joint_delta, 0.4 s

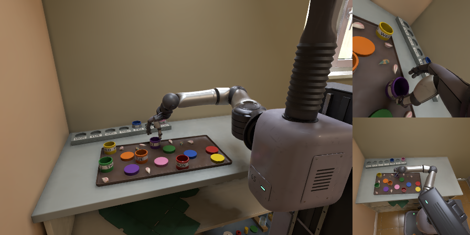R joints 84 115 95 121 -121 -71 66, 337 -492 67, 0 1 -100, 60 -80 -1, 60, tips 13 2 104, 20 75 105, 5 75 105, -8 33 55. Torso joints 728. Base. Camera 393 345 461, -18 -92 -35, -98 19 0

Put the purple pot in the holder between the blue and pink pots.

R487497454502455539535501t500500500i500500500m500500500r500500500 B500500500
